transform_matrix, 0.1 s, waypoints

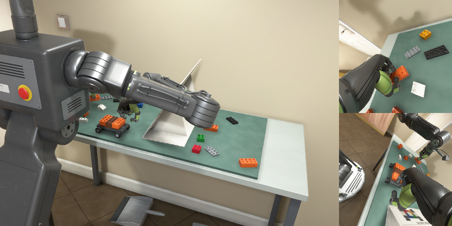R 319 -159 111, 1 0 -100, 19 98 0, 11, tips 17 29 106, 17 66 108, 6 43 74, -10 40 66, -22 39 59. L 546 177 63, 0 0 -100, -72 -69 0, 8, tips 17 -31 107, 18 -63 108, 6 -44 65, -10 -42 58, -22 -41 53. Base. Camera -619 -677 693, 84 30 -45, 36 -93 4
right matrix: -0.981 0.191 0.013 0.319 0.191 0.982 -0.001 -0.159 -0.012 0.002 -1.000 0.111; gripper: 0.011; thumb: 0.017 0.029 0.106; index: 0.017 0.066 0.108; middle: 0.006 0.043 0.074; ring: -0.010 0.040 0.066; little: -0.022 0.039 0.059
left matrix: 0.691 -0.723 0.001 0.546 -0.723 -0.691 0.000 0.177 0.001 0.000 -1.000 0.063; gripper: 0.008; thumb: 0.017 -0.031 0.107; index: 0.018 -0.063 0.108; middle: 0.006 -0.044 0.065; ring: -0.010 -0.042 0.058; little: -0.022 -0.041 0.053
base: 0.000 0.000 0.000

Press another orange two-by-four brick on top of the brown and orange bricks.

right matrix: -0.951 0.310 0.010 0.293 0.310 0.951 -0.006 -0.204 -0.011 -0.002 -1.000 0.121; thumb: 0.017 0.029 0.107; little: -0.021 0.039 0.059
left matrix: 0.684 -0.729 -0.001 0.528 -0.729 -0.684 -0.001 0.149 0.000 0.002 -1.000 0.070; gripper: 0.000; thumb: 0.018 -0.034 0.105; index: 0.019 -0.059 0.106; ring: -0.011 -0.042 0.057; little: -0.021 -0.040 0.053
base: 0.000 -0.001 0.000
